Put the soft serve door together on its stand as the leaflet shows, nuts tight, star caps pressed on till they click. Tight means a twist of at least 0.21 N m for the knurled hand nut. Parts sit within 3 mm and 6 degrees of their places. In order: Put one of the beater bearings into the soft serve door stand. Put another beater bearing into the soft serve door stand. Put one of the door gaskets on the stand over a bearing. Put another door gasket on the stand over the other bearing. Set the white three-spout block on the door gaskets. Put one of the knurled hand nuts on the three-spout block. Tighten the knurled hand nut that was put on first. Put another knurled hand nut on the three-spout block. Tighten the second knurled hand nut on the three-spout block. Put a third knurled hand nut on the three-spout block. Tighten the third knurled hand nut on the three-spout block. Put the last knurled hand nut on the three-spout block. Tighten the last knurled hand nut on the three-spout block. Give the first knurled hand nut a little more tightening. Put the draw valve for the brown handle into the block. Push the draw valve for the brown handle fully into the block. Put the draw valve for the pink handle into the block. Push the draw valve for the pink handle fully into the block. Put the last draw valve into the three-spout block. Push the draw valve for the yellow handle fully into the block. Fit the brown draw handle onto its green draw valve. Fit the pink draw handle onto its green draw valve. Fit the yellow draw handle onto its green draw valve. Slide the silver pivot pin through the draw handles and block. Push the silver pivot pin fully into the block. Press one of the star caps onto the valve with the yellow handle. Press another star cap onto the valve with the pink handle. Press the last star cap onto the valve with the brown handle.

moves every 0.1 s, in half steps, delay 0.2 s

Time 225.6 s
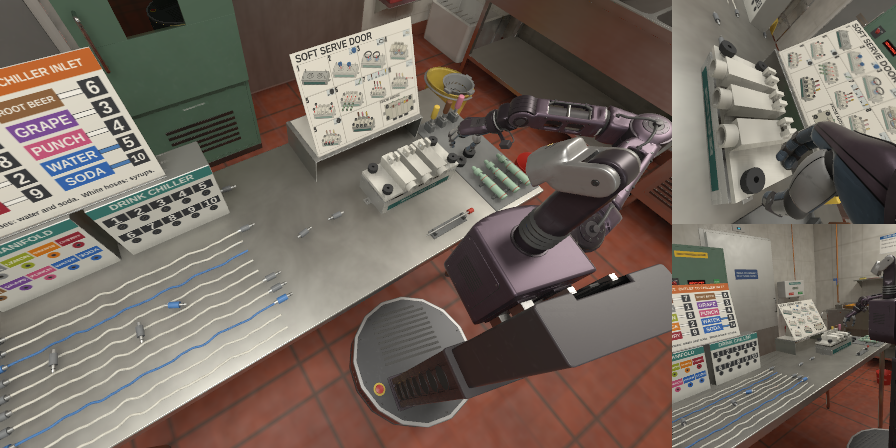C559 R606680431506599516407500536035t513516604i520563605m505564606r492534555l482532550e685629390

B493490500
B484477500
B476464500
B471456499
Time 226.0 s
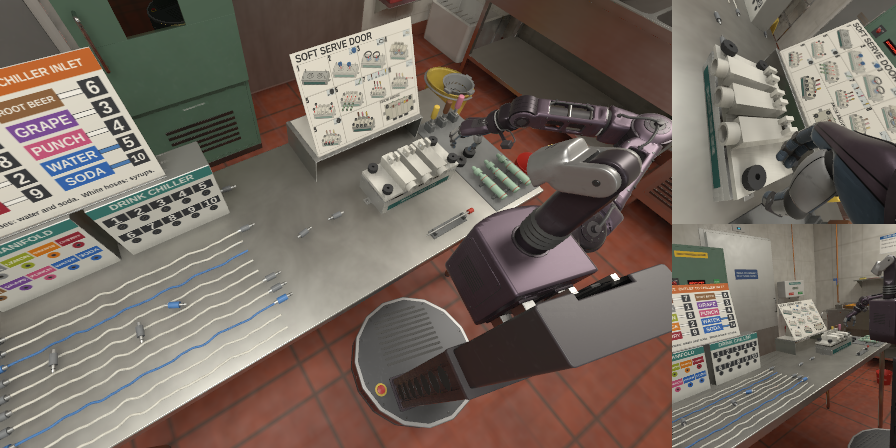C559 R608681431507599515407501536035t513516604i520563605m505564606r492534555l482532550e687629389

B469454499
B471456499
B477464499
B484476499
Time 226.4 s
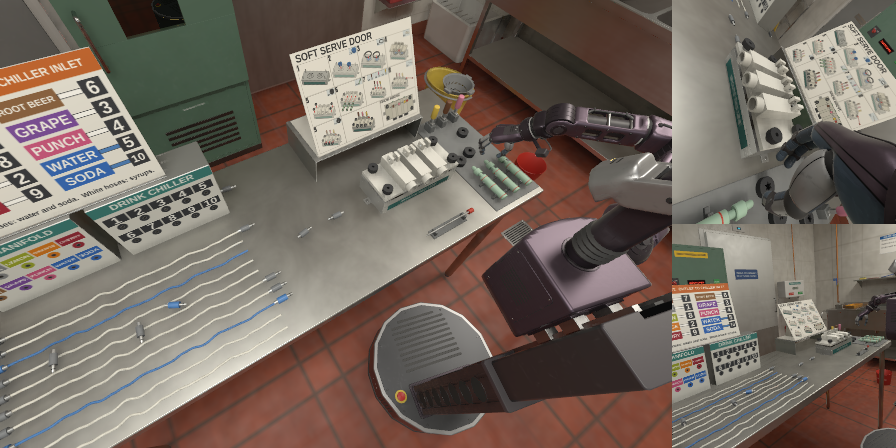C559 R631680424506599515407500536035t513516604i520563605m505564606r492534555l482532550e707629383

B493490500
hold
hold
hold
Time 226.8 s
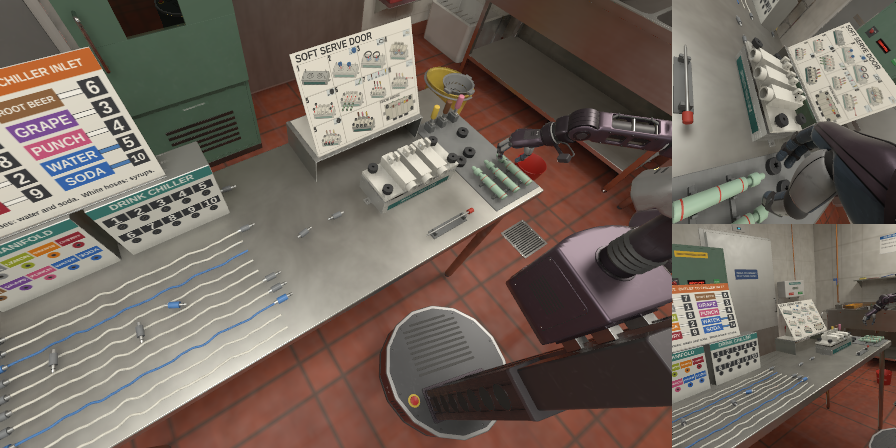C559 R641680421506599516407500536035t513516604i520563605m505564606r492534555l482532550e719629380

hold
hold
hold
hold
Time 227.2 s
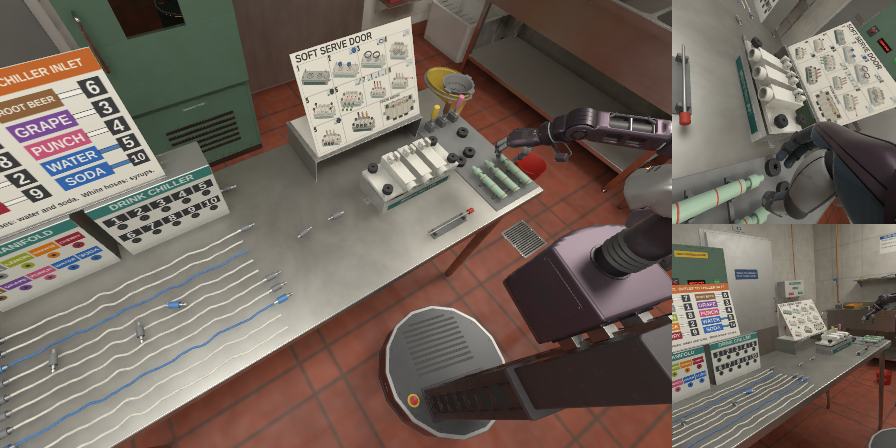C559 R640680421506599515407500536035t513516604i520563605m505564606r492534555l482532550e719629380

hold
hold
R500504498502492500500
R500512498504482500500
R502522496506470502500
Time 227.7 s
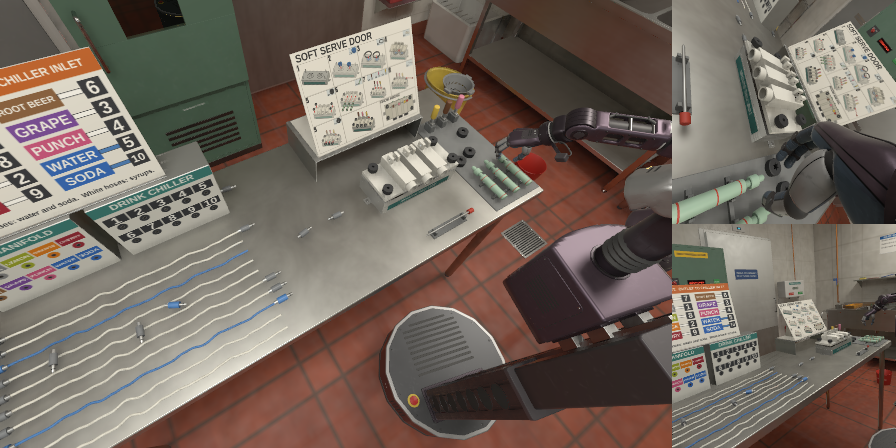C559 R640681421506599515407500536035t513516604i520563605m505564606r492534555l482532550e719629380

R504528496508460501500
R506532498510454501500
R506534498510450501500
R504536496510450501500
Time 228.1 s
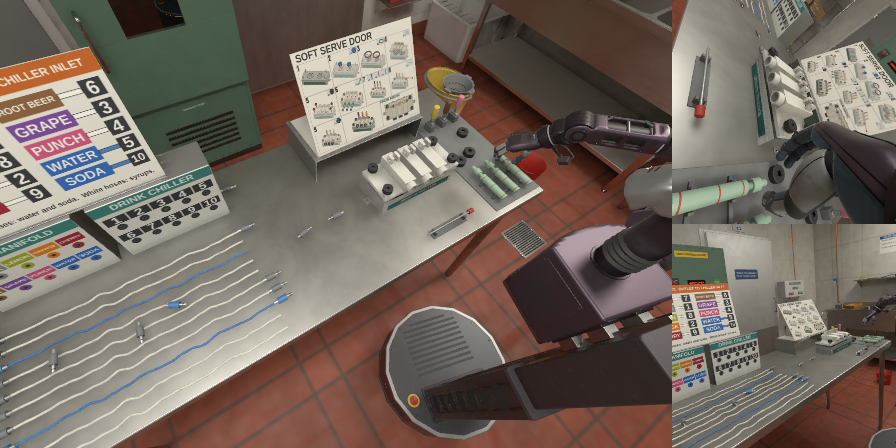C559 R641684421502598520402499518035t513516604i520563605m505564606r492534555l482532550e721632379

R504536496510448501500
R504536496512448501500
R506536498512448501500
R506536498510454501500e493516509
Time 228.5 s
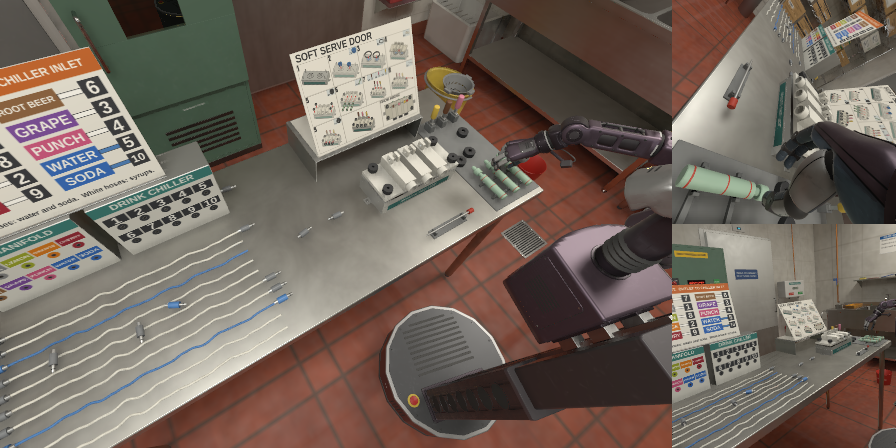C559 R642691421494596526401498484035t513516604i520563605m505564606r492534555l482532550e721638380

R504536498508458501500
R502534498506472500500
R500532498
R500520498
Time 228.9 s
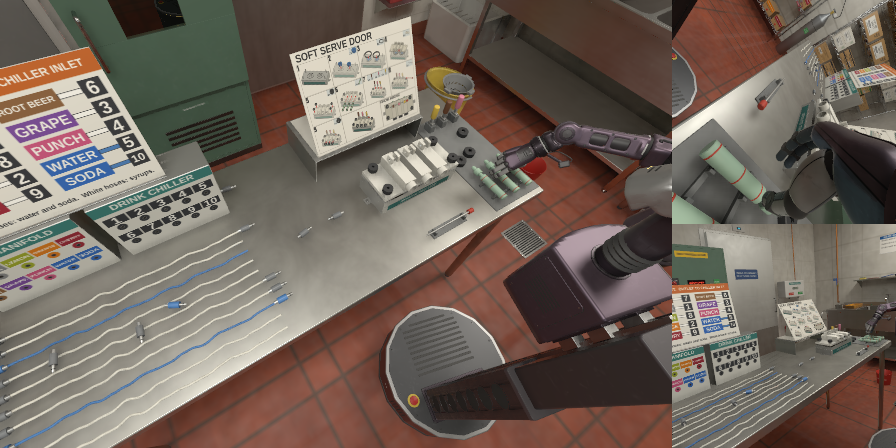C559 R643699421483594529412499452035t513516604i520563605m505564606r492534555l482532550e719642382

hold
hold
hold
R498512498500498500500
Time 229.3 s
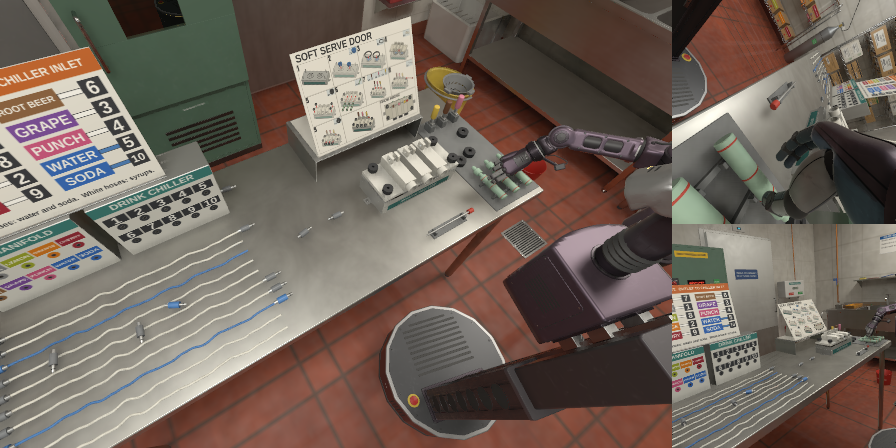C559 R643703421482594529415500448035t513516604i520563605m505564606r492534555l482532550e718644383

R500526496
R500536496
R500538496
R500532498
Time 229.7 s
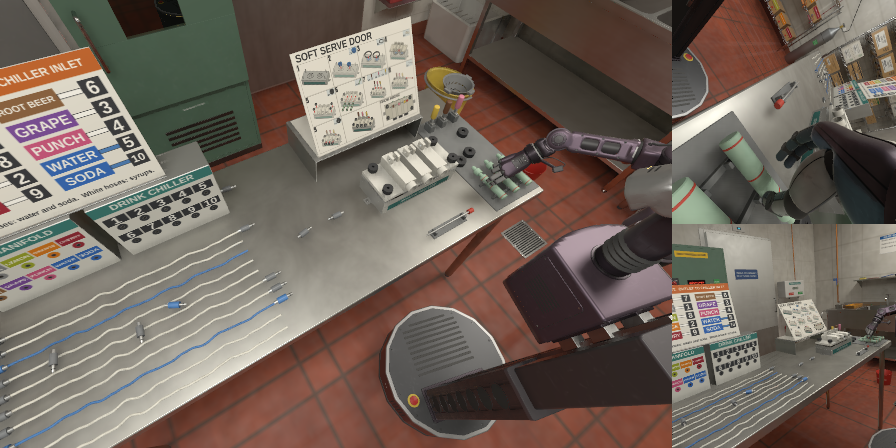C559 R643707420482594529415500447035t513516604i520563605m505564606r492534555l482532550e718645383

R500526498
hold
R498504498
hold
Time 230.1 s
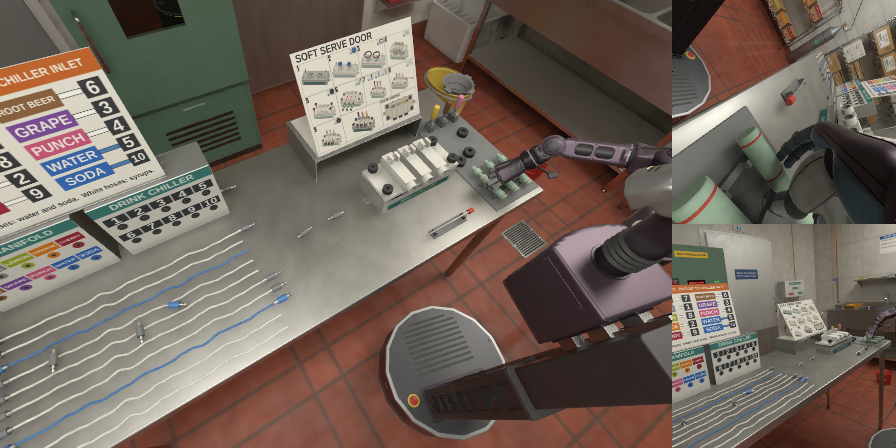C559 R643713420482594529415500447035t513516604i520563605m505564606r492534555l482532550e717648384

Rt500505500i500496500m500494499
hold
hold
Rt500504500i500496500m500496500
Rt500503500m500496500
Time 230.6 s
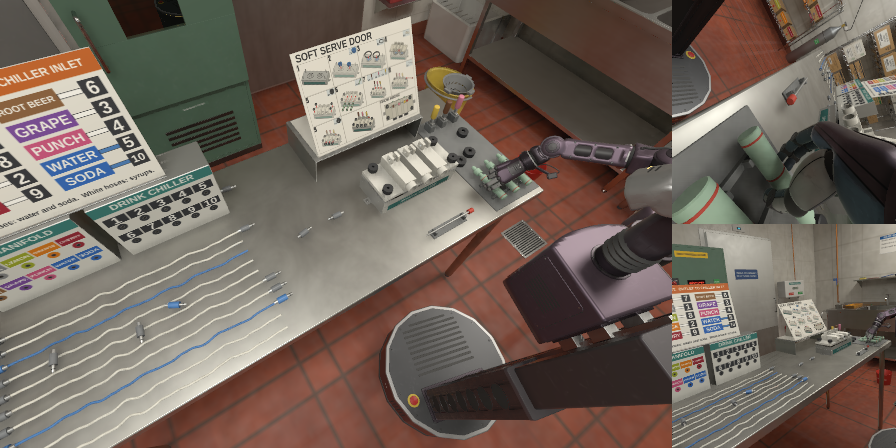C559 R643713420482594529415500447027t513519604i520560605m505559605r492534555l482532550e717648384

Rt500503500i500497500
Rt500504500i500497500m500501500
Rt500499500i500496500m500501500
Rt500501500i500501500m501500500
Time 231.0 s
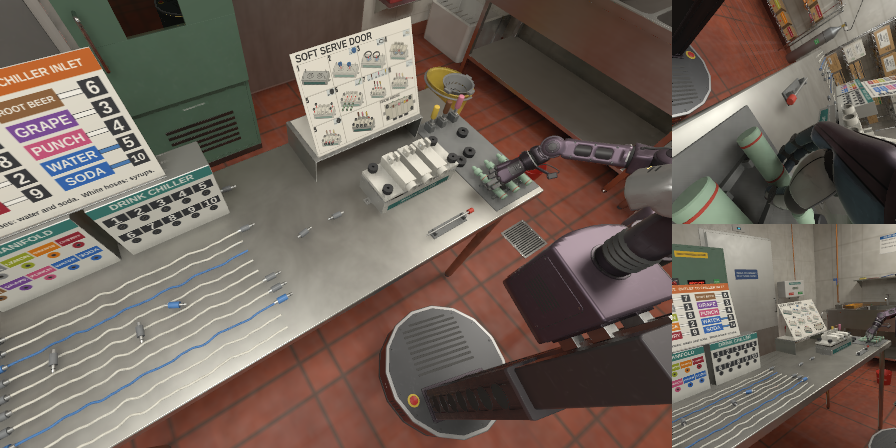C559 R643713420482594529415500447022t513522604i520556605m505556605r492534555l482532550e717648384

Rt500507498i500498499m500496499l500500499
Rt501515496i499496499m500493498r500500498l501500498
Rt502519494i499492498m499491497
Rt502517495r500500497l501500498
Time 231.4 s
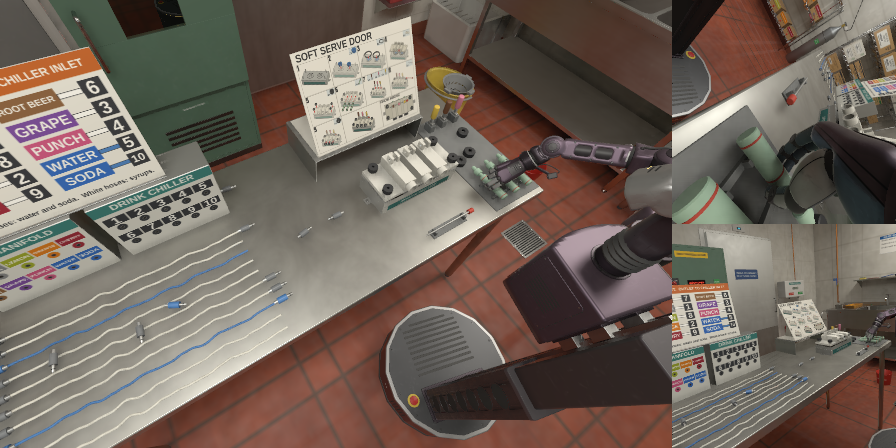C559 R643713420482594529415500447021t513523604i520556605m506556605r492534555l482532550e717648384

Ri499491498m499491497l501500498
Rr500500498
Rr500500498l500500498
Rr500500498l500500498
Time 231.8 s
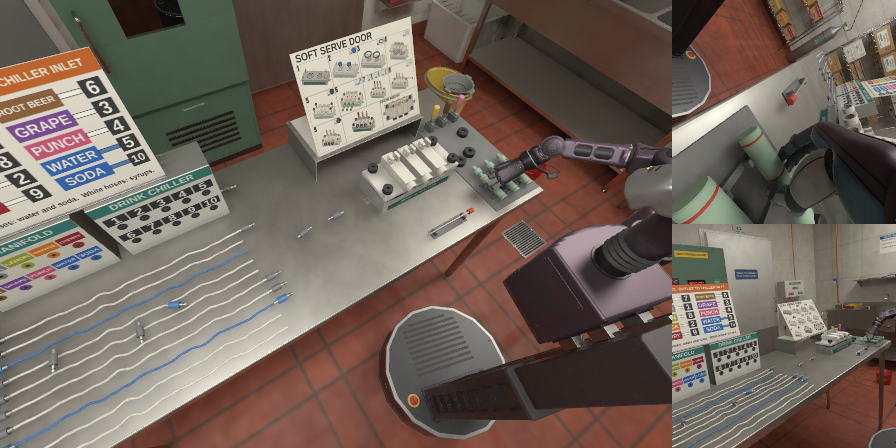C559 R643713420482594529415500447019t513524604i520555605m505555605r492534552l483532547e717648384

R498496498
R498480496m500492497r500500498l500501498
R493462491
R479454464502500500500
R465460435t501517495r500501498l500501499
R453470411e504470494
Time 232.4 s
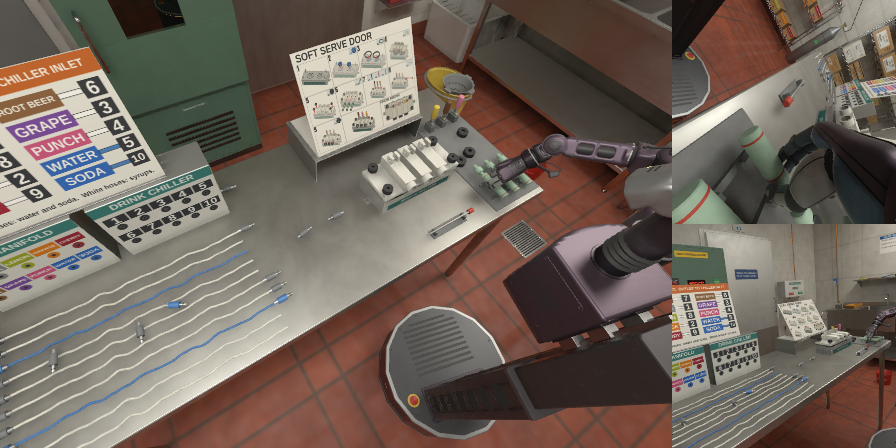C559 R643710420482594529415500447019t513524604i520555605m505555605r492534549l482533544e718647383

R446478402
R440482400
R432484405r499501499l500501500
R423484414500500502500
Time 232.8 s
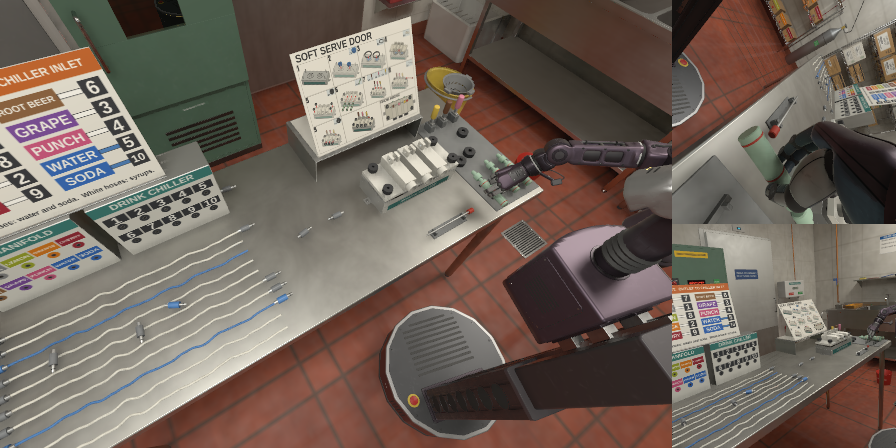C559 R634703404482594530415501447019t513524604i520555605m505555605r492534548l482534543e719641382

R414484425
R405482439
R396482448
R391484461
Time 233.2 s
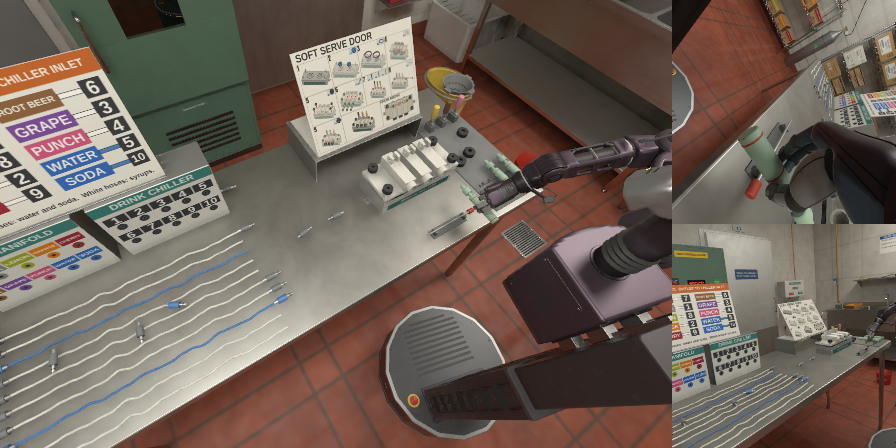C559 R620700387482593531415501447019t513524604i520555605m505555605r491535547l482535543e709637390

R387484471502500502500
R392484477
R402486482
R429490494
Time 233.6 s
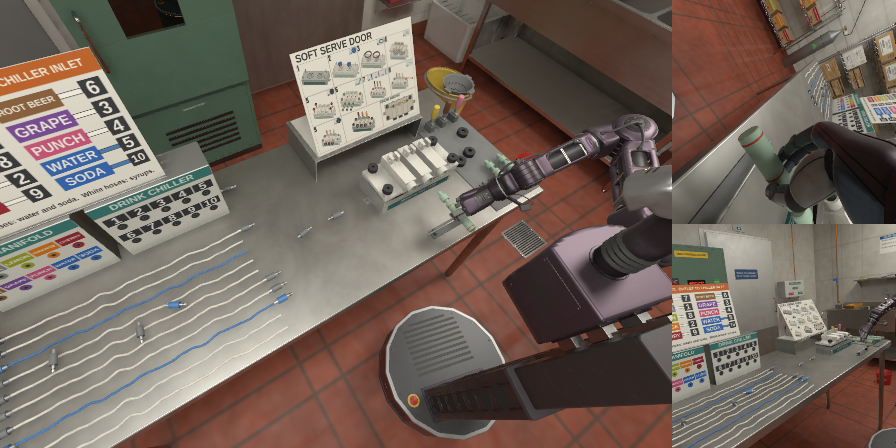C559 R598697379481593531415500447019t513524604i520555605m505555605r491535547l482535543e685638400

R456494507
R479498510
R490498505
R496500500
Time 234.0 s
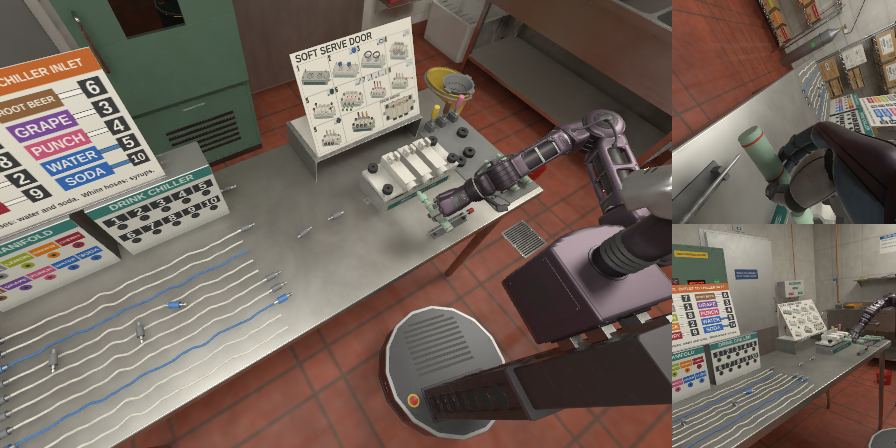C559 R583695377481593531415500447019t513524604i520555605m505555605r491535547l482535543e670638403

hold
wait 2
Rt500516495r500501500
R498498500
R498498502500498498500
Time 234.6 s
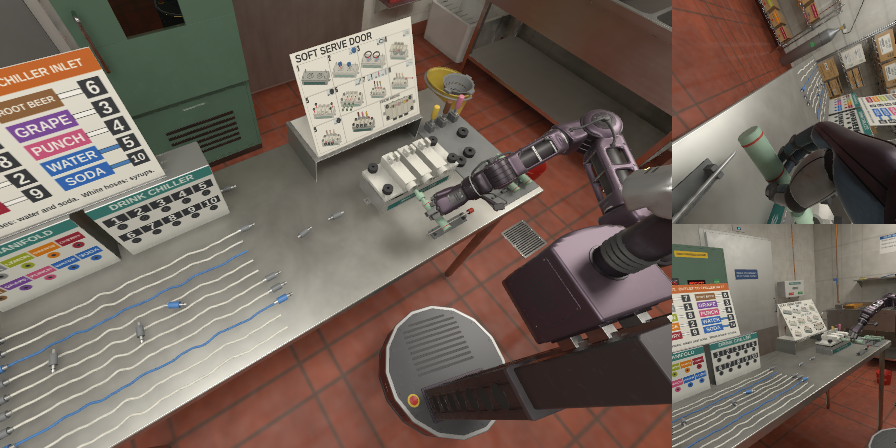C559 R582695378481593531415500447019t513524604i520555605m505555605r491535547l482535543e669638403

R496496506498496498500
R495496508e496486498
R493496509
R493498509
